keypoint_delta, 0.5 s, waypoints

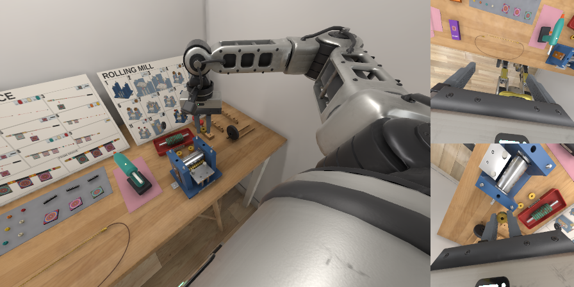R -38 307 361, 0 100 1, -100 0 -1, 21. L -353 110 18, 0 100 0, 76 0 64, 110. Base. Head -40 46. Camera 462, 0 72 69, 100 0 0

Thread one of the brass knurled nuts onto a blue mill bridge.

R469468420469499516530499481 L500500500 B500500500
